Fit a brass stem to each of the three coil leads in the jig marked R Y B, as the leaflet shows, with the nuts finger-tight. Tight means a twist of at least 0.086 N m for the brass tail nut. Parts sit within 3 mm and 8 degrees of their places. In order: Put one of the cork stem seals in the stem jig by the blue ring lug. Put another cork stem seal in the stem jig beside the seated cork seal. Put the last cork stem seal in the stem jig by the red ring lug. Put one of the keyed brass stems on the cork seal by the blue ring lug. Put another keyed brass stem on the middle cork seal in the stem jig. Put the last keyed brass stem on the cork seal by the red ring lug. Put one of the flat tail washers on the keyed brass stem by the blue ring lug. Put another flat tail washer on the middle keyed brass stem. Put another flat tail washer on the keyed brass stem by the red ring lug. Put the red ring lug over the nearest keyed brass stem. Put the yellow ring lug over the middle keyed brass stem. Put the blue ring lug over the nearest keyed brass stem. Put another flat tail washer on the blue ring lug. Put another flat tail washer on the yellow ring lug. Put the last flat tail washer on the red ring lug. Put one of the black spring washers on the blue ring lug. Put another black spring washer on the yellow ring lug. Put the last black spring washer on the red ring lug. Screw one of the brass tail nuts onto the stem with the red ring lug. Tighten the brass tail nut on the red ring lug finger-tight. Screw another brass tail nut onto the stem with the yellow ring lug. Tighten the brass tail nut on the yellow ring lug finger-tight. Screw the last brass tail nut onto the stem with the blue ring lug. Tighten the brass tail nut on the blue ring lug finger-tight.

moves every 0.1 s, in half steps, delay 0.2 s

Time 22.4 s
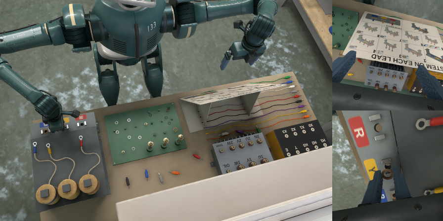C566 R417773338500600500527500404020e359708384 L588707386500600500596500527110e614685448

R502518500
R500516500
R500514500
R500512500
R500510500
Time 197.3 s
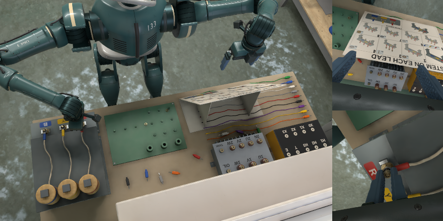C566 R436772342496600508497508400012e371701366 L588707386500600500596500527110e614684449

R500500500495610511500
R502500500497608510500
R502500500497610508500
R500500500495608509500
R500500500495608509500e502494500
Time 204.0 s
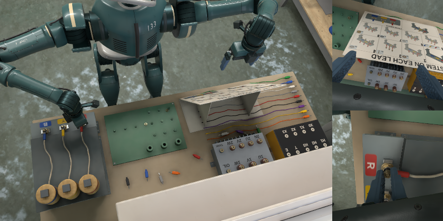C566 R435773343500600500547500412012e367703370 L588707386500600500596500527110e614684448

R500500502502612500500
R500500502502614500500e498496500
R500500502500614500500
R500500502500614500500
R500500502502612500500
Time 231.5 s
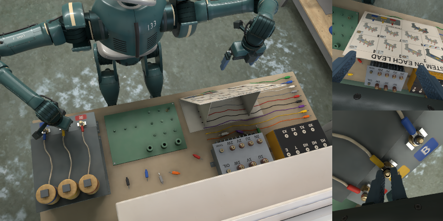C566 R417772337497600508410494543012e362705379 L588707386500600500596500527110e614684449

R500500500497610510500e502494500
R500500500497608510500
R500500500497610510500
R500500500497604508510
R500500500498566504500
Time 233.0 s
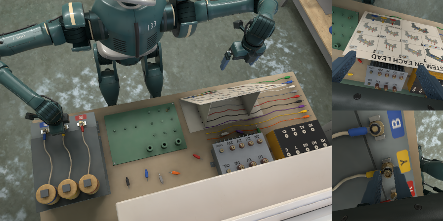C566 R418772337497600508466491594022e362704379 L588707386500600500596500527110e614684449

R500500500503390490500
R500500500503392490500
R500500500503392490500e500496502
R500500500503390490500
R500500500503390490500
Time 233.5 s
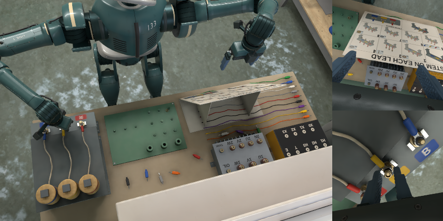C566 R418772337497600508403495522022e362705379 L588707386500600500596500527110e614684449

R498500500503392492500
R500500500503390492500
R500500500503390490500
R500500500503392490500e502496502
R500500500503392490500
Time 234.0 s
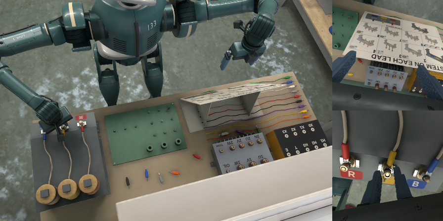C566 R418772337497600508437504422022e362705379 L588707386500600500596500527110e614684449

R502500500503392490500
R500500500503392492500
R498500500503390492500
R500500500503390490500
R500500500505390489500e502494500
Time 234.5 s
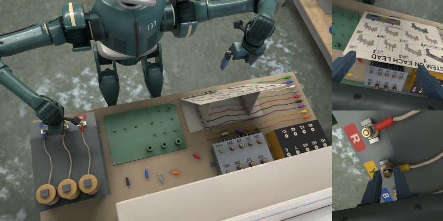C566 R418772337497600508522509403022e362705379 L588707386500600500596500527110e614684449

R500500500503392492500
R500500500503392492500
R500500500503390490500
R500500500503398490500
R500500500501434494500
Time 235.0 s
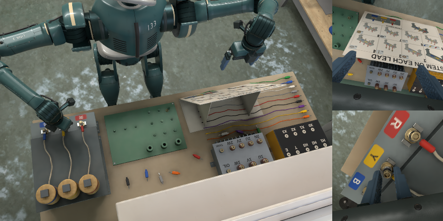C566 R418772337497600508594506467022e362705379 L588707386500600500596500527110e614684449

hold
hold
R500500500500500500486
hold
hold
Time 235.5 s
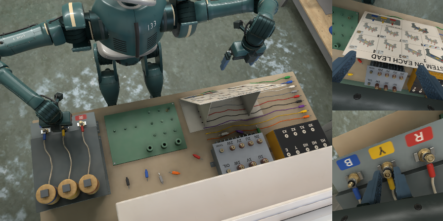C566 R417772337497600508599502515022e362705379 L588707386500600500596500527110e614684449

hold
hold
R500500500500500500495
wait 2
R500500500498544504500
R500500500499590508500e504494498
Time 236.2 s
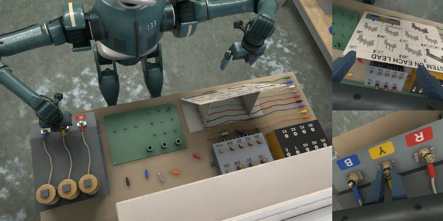C566 R417772337497600508599502515012e362705379 L588707386500600500596500527110e614684449

R500500500497608510500
R500500500497608510500
R500500500497608508500
R500500500497610508500
R500500500497610510500
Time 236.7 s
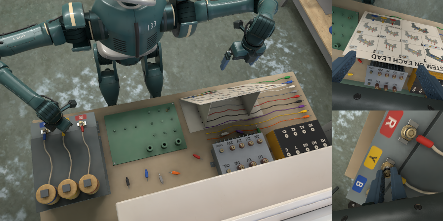C566 R417772337497600508579508439012e362705379 L588707386500600500596500527110e614684449

R500500500497610510500
R500500500497610510500e500494502
R500500500497610508500
R500500500497610510500
R500500500497608510500
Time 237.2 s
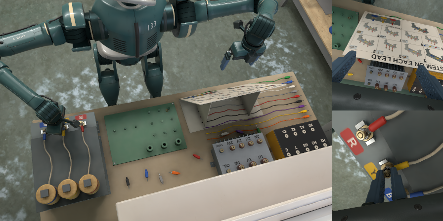C566 R417772337497600508489508401012e362705379 L588707386500600500596500527110e614684449

R500500500497608510500
R500500500497610508500
R500500500497610510500e502492500
R500500500497608510500
R500500500497608510500
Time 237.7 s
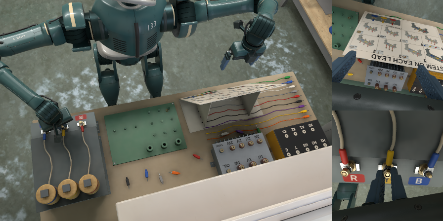C566 R417772337497600509406500465012e362705379 L588707386500600500596500527110e614684449

R500500500497610510500
R500500500497610510500
R500500500497610510500
R500500500497610510500
R500500500497610510500
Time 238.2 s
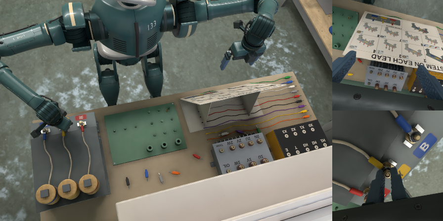C566 R417772337497600509415493552012e362705379 L588707386500600500596500527110e614684449

R500500500497608510500e502494500
R500500500497610510500
R500500500497608510500
R500500500497602508510
R500500500498564504500
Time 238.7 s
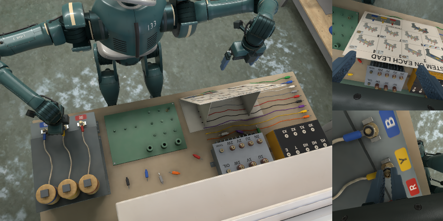C566 R417772337497600509499491600012e362705379 L588707386500600500596500527110e614684449

R500500500498524502500
hold
R500500500500492500500
R500500500502456496500
R500500500503416492500
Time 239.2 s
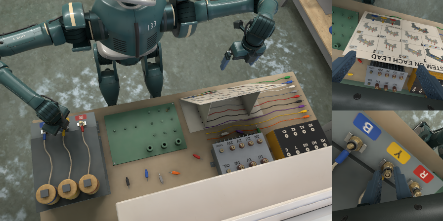C566 R417772337497600508536494593022e362705379 L588707386500600500596500527110e614684449

R500500500503394492500e502494500
R500500500503390492500
R502500500503390490500
R500500500505390489500
R500500500503390490500
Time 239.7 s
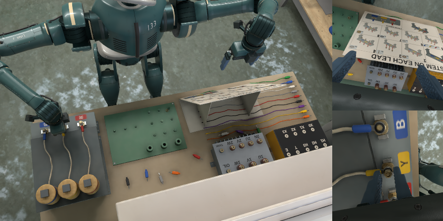C566 R418772337497600508458491590022e362704379 L588707386500600500596500527110e614684449

R500500500503392492500
R500500500503392492500
R500500500503392490500e500496502
R500500500503390490500
R500500500503390490500
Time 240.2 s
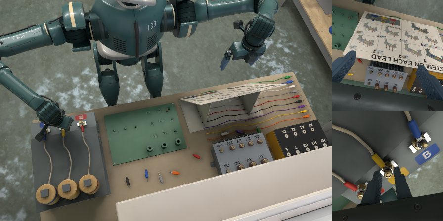C566 R418772337496600509401495512022e362705379 L588707386500600500596500527110e614684449

R500500500503390490500
R500500500503392490500
R500500500503392492500
R500500500503390490500e502496500
R500500500503390490500
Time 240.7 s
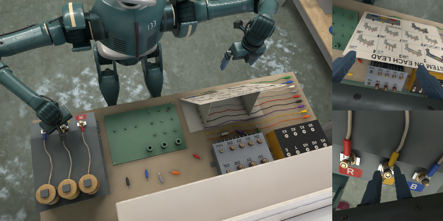C566 R418772337497600509436505423022e362705379 L588707386500600500596500527110e614684449

R500500500503392490500
R500500500503392492500
R500500500503392492500
R500500500503390490500
R500500500505390489500e502494502
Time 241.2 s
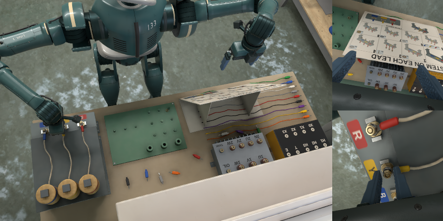C566 R418772337497600508531509405022e362705379 L588707386500600500596500527110e614683449

R500500500503392490500
R500500500503392492500
R500500500503390492500
R500500500503398492500
R500500500501436494500
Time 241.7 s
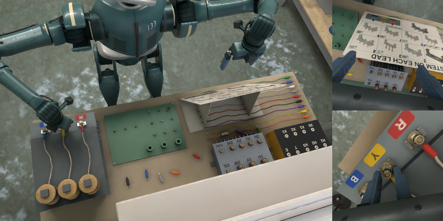C566 R418772337497600508597505476022e362705379 L588707386500600500596500527110e614684449

R500500500502476498500
R500500500500496500500
R500500500500500500486
hold
hold
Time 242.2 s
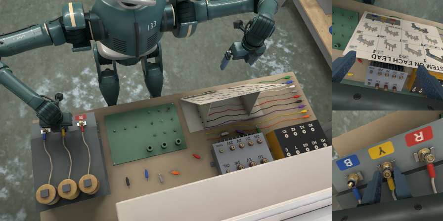C566 R418772337497600508599502515022e362705379 L588707386500600500596500527110e614684449

hold
hold
R500500500500500500495
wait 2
R500500500498544504500
R500500500497588508500e502494500
R500500500497608508500
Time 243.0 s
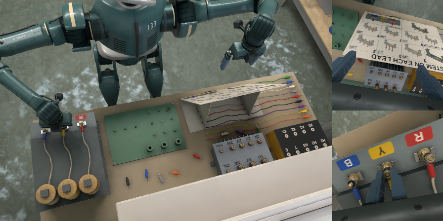C566 R418772337497600508599502514012e362705379 L588707386500600500596500527110e614684449

R500500500497610508500
R500500500497610510500
R500500500497610510500
R500500500497610510500
R500500500497608508500e500498502
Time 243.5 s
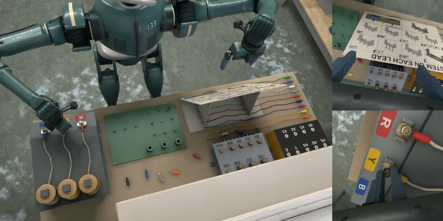C566 R417772337497600508572508431012e362705379 L588707386500600500596500527110e614684449

R500500500497608508500
R500500500497610510500
R500500500497608510500
R500500500497610510500
R500500500497610510500e502494500
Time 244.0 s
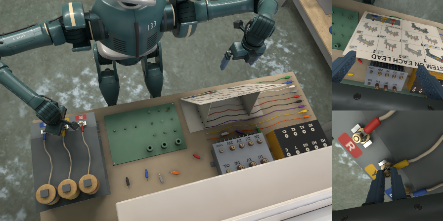C566 R417772337497600509479508402012e362705379 L588707386500600500596500527110e614684449

R500500500497608510500
R500500500497608510500
R500500500497610508500
R500500500497610508500
R500500500497608510500
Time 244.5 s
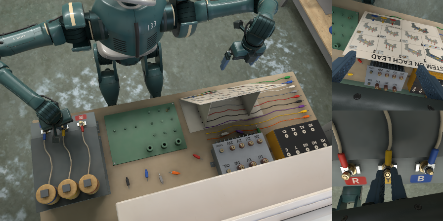C566 R417772337497600509407500464012e362705379 L588707386500600500596500527110e614684449

R500500500497610510500e504494498
R500500500497610510500
R500500500497610510500
R500500500497610510500
R500500500497608510500
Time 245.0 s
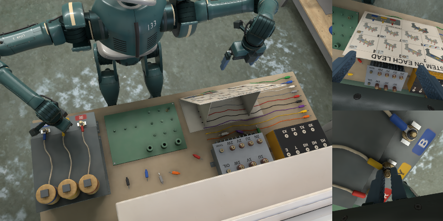C566 R417772337497600508420493560012e362705379 L588707386500600500596500527110e614683449

R500500500497608510500
R500500500497610510500
R500500500497602508510e502496500
R500500500498566504500
hold
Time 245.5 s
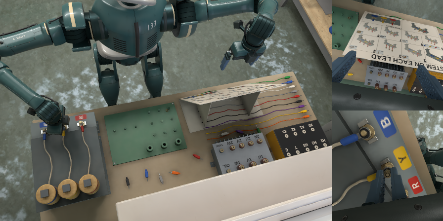C566 R417772337496600508508492599012e362705379 L588707386500600500596500527110e614684449

hold
R500500500500492500500
R500500500502456496500
R500500500503414494500
R500502500503394492500
